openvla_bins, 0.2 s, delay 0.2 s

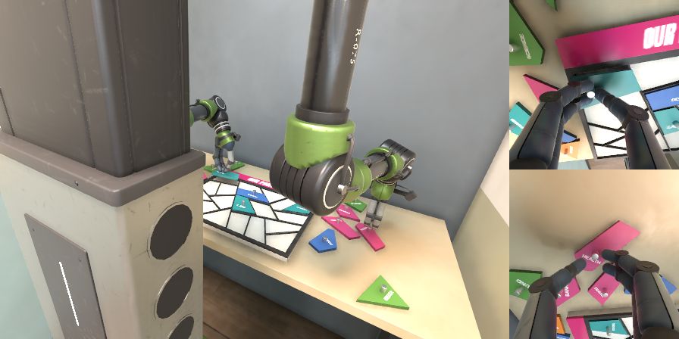R 359 155 769, -8 92 39, -49 31 -82, 22, tips 0 -20 146, 12 19 146, -12 19 146. L -122 -5 996, -8 92 38, 73 31 -61, 0, tips 0 8 146, 12 -9 147, -12 -9 147. Base. Camera 1267, 8 -91 -40

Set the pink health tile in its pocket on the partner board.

128 128 128 128 128 128 44 128 128 128 128 128 128 128 128 128 128 128 128 128 128 128 1 128 128 128 128 128 128 128 128 128 128 128 128
